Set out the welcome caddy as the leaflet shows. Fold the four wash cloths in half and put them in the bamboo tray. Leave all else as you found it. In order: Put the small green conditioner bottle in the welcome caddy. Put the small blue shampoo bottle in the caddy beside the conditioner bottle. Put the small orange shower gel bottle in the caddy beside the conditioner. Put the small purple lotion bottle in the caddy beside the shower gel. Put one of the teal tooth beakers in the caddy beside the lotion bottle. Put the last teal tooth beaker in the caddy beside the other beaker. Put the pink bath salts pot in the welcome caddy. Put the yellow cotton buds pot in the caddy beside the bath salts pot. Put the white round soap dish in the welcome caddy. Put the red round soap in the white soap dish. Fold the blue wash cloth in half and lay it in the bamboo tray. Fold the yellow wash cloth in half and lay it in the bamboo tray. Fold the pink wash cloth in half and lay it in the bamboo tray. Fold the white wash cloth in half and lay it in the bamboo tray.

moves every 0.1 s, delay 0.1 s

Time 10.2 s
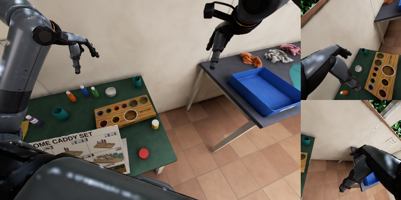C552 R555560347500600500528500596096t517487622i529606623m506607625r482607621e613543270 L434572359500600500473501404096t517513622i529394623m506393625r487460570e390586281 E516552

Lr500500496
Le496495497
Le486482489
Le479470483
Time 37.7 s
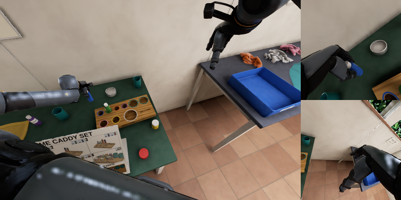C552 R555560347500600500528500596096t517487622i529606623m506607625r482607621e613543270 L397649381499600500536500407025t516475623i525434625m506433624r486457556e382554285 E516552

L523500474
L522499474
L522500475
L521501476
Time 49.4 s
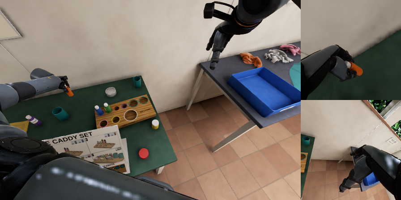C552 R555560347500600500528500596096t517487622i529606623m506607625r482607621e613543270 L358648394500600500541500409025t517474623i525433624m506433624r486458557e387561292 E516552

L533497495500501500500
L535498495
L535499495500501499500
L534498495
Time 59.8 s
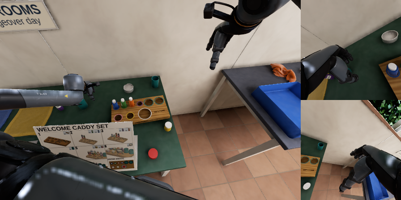C552 R555560347500600500528500596096t517487622i529606623m506607625r482607621e613543270 L406639373501600500539500408050t517487624i527420624m506420625r487460567e381541281 E516552

L457499503
L456500502500499501500m500499500
L456500502500498501500
L456500502
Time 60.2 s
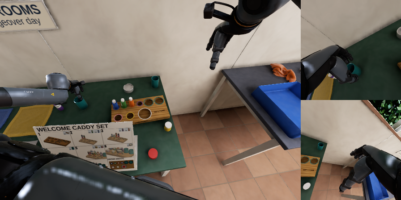C552 R555560347500600500528500596096t517487622i529606623m506607625r482607621e613543270 L387639374500600500541500409051t517487624i527420624m506420625r487460567e381538279 E516552

L455500502501499500500
L455500502501499500500
L456500501500498500500
L457500502t500501500i500499500
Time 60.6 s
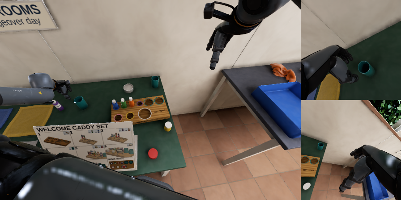C552 R555560347500600500528500596096t517487622i529606623m506607625r482607621e613543270 L368639374500600500543500409051t517487624i527420624m506419625r487460567e381539279 E516552

L457501502500499501500
L458502502500499501500
L462505501
L468509500
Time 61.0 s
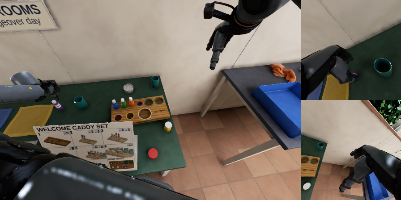C552 R555560347500600500528500596096t517487622i529606623m506607625r482607621e613543270 L350640375500600500544500410052t517487624i527419624m506419625r487460567e381544281 E516552

L474512498
L480512498
L484510498
Re500501500 L488508498e502508506
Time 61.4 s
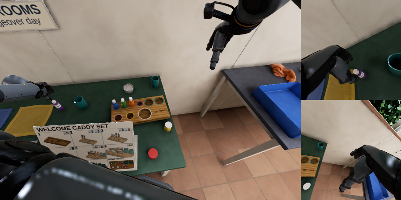C552 R555560347500600500528500596096t517487622i529606623m506607625r482607621e613543270 L340645374500600500544500410052t517487624i527419624m506419625r487460567e382550283 E516552

L493504499
L498501501
L500500500
hold
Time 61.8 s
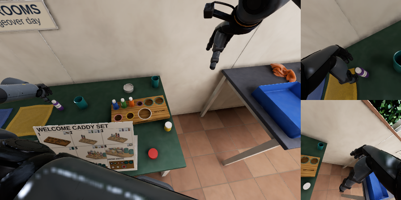C552 R555560347500600500528500596096t517487622i529606623m506607625r482607621e613543270 L337647374500600500544500410052t517487624i527419624m506419625r487460567e382551284 E516552

hold
hold
hold
L501500500
hold
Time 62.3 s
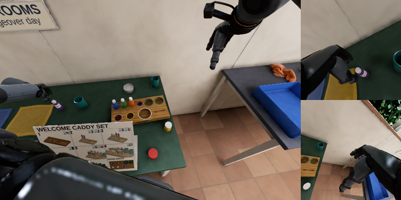C552 R555560347500600500528500596096t517487622i529606623m506607625r482607621e613543270 L337647374500600500544500410052t517487624i527419624m506419625r487460567e382551284 E516552

hold
hold
L500507500
L500514500t500499500m500501500
L500522500500499500500i500501500
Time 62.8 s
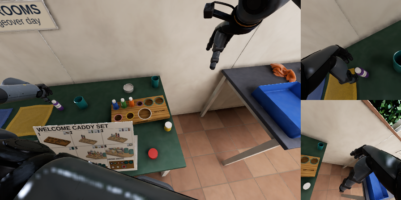C552 R555560347500600500528500596096t517487622i529606623m506607625r482607621e613543271 L337648374500600500544500410052t517487624i527419624m506419625r487460567e382552285 E516552

L500526500i500500501
L500528500t500495500i500502500m500502499r500500499
L500526501t500499500m500501500r500500501
L500522501t500496500i500502500m500502500r500500499
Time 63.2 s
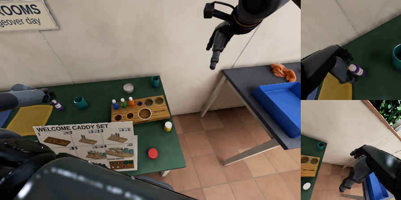C552 R555560347500600500528500596096t517487622i529606623m506607625r482607621e613543270 L337658374500600500545500411049t517486624i527420625m506420625r487460566e384561287 E516552

L500518501t500501500m500500501r500500501
L499509501
L500503500m500499500
hold
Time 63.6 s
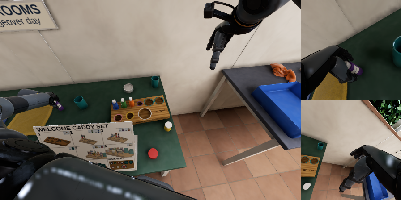C552 R555560347500600500528500596096t517487622i529606623m506607625r482607621e613543270 L338666374500600500545500411047t517485624i526421625m506421625r487460567e386568289 E516552

hold
hold
hold
Lt500494500i499506500m500506500
Lt500489500i499512500m500512500
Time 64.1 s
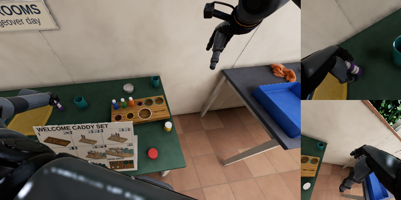C552 R555560347500600500528500596096t517487622i529606623m506607625r482607621e613543270 L337666374500600500545500411047t517485624i526422625m506421625r487460567e386568289 E516552

Lt500488500i499513500m500512500
Lt500489500i499506500
Lt500501500i500503500m500506500
Lt501498499i500504499m500502499r500500499
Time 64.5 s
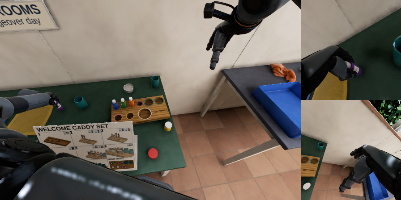C552 R555560347500600500528500596096t517487622i529606623m506607625r482607621e613543271 L337666374500600500545500411026t516475624i525433625m506432625r487460567e386568289 E516552

Lt501494498i500506498m500504498r500500497
Lt501489497i500505498
Lr500500497
Lt501489498i500506499m500504499r500500497
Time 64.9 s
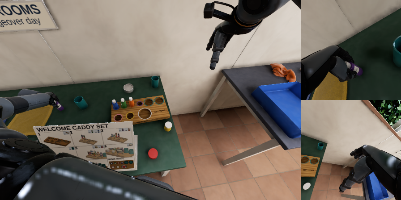C552 R555560347500600500528500596096t517487622i529606623m506607625r482607621e613543270 L337666374500600500545500411025t517475623i525434624m506434624r487460564e386568289 E516552

L500499500m500505498r500500497
Lr500500497
Lr500500497
Lt501489497
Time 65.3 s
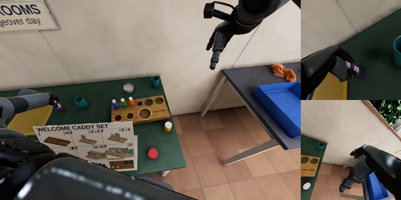C552 R555560347500600500528500596096t517487622i529606623m506607625r482607621e613543270 L337666374500600500545500411025t517475623i525434625m506434624r487460560e386568289 E516552

L500498500t501488497i499507498r500499497
L500494500
L500488500
L500484499r500499499
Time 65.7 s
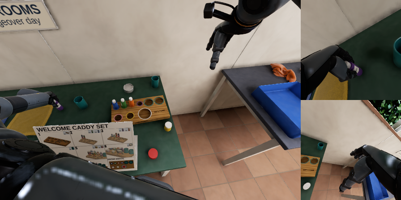C552 R555560347500600500528500596096t517487622i529606623m506607625r482607621e613543270 L337664375500600500545500411024t517475623i525434625m506434624r487459557e386567289 E516552

L500481499
L500478499
L501474500
L501470500
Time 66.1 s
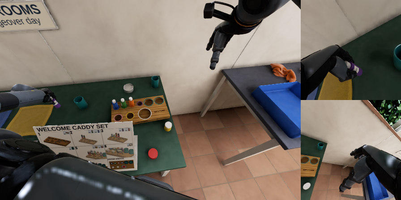C552 R555560347500600500528500596096t517487622i529606623m506607625r482607621e613543270 L337655375500600500545500411024t517475623i525434625m506434624r487458557e383558286 E516552

L501468499
L501466499
L504466500
L514471500500501499500
